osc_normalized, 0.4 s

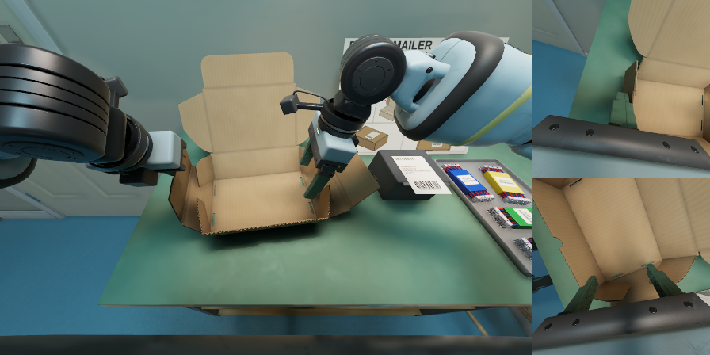R 480 -89 95, -3 21 -98, 100 -4 -4, 85. L 468 183 126, 49 2 -87, 6 -100 1, 0. Base. Head 0 50. Camera 226 0 389, 65 0 -76, 0 -100 0

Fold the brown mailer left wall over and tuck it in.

[0.010, -0.063, 0.015, 0.000, 0.018, 0.237, -0.76, 0.000, 0.000, 0.000, 0.000, 0.000, 0.000, 1.00, 0.000, 0.000, 0.000, 0.000, 0.000]
